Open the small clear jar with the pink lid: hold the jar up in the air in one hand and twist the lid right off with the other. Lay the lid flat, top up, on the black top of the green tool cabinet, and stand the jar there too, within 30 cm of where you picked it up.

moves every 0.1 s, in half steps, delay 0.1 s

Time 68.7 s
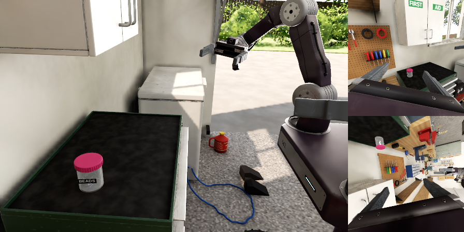C524 R537537464449507414586511450110e603500478 L550533344411511544545531584110e615494369

hold
L486502494
L466504488502500498500
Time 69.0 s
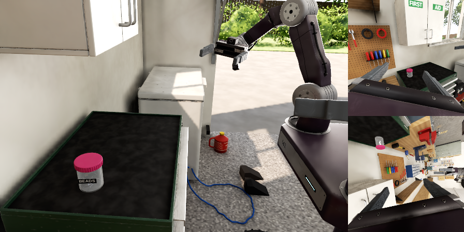C524 R537537464449507414586511450110e603500478 L549533344411511544545531584110e615494369

L440512485504500494500
L416524489506498492500
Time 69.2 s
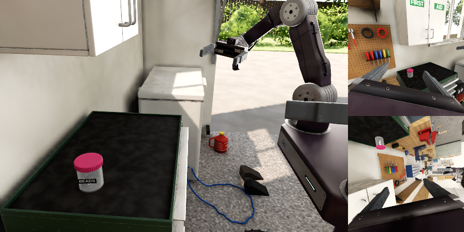C524 R537537465449507414586511450110e603500478 L545534343411512545546529584110e616494367

L406538501506498492500
L406546513506498494500
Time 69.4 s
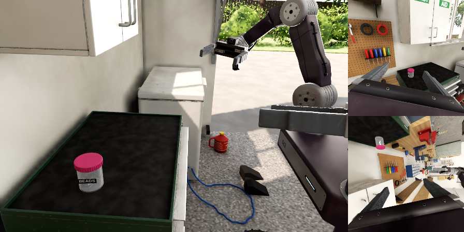C524 R537537465449507414586511450110e603500478 L535537342412514545547526584110e615494363

L412552525504496494500
R500498498 L418558535504496494500
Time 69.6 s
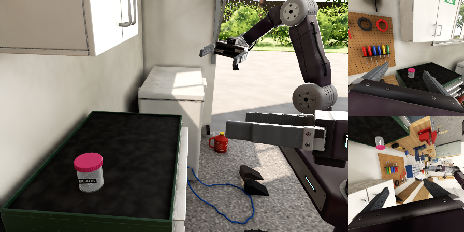C524 R537537464449507414586511450110e603500478 L525542344412514545548523585110e613494357

L421560541504496494500
L425562545504498492500
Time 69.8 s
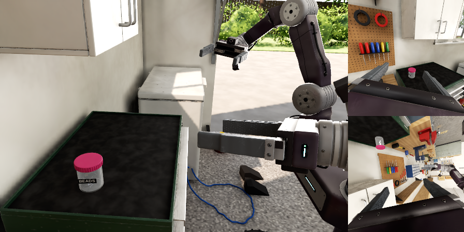C524 R537537464449507414586511450110e603500477 L516548348412515545547521585110e609494353

R500500500 L429562549504498492500
L431564551504498494500
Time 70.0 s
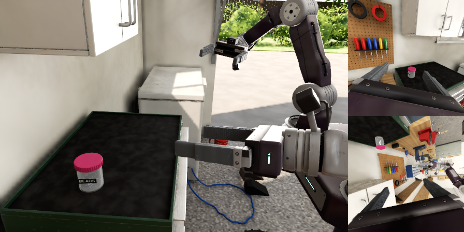C524 R537537464449507414586511450110e603500477 L508555353412517545548518586110e603495350

L431566553504498496500
L433566553504498494500
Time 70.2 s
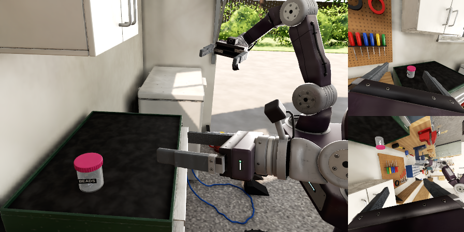C524 R536537464449507414586511450110e603500478 L501561359413518545548516586110e595497348

L435566555502498494500
L437564557502498494500
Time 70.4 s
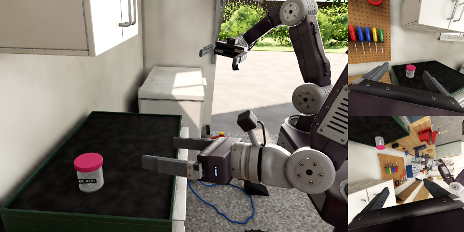C524 R536537464449507414586511450110e603500477 L493568365413519545548514587110e586501347

L439566557504498494500
L439566557504498496500
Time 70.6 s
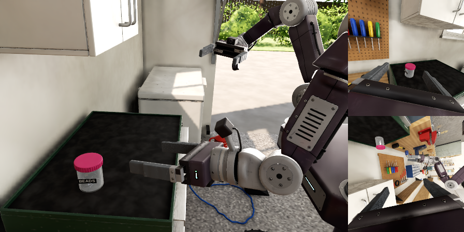C524 R536537464449507414586511450110e603500477 L486575371413521545548512587110e578505348

L441566557504498496500
L441566559504498494500
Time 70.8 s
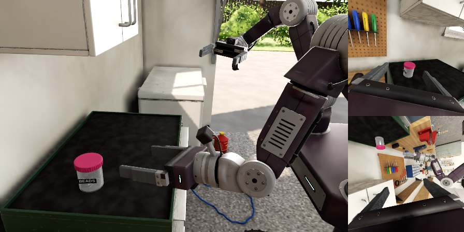C524 R536537464449507414586511450110e603500477 L480583377413521545548510587110e570510351

L441566557504498494500
L441566557504498494500
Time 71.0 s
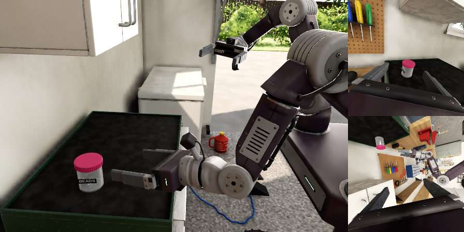C524 R536537464449507414586511450110e603500477 L473590384413522545547507588110e562516354

L441564553504498494500
L443560549504498492500
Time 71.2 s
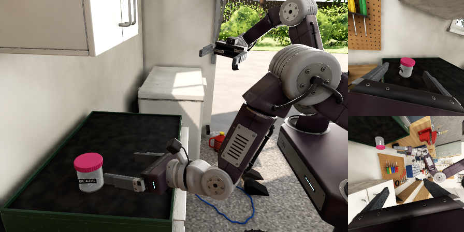C524 R536537464449507414586511450110e603500477 L468595388414523545547505588110e557523358

L453550537504496494500
L466536524504496496500
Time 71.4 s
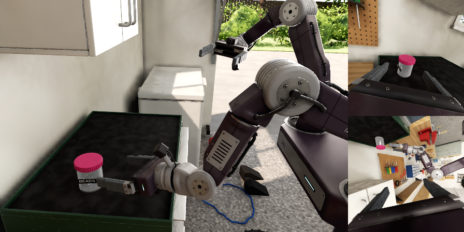C524 R536537465449507414586511450110e603500477 L460603395414525545547502588110e552530362

L482520512
L494506502
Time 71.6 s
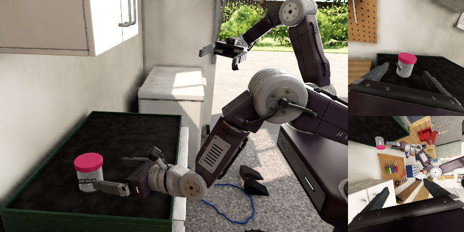C524 R536537465449507414586511450110e603500477 L457607397414525544546500589110e550534364

L500500500500500498500
hold
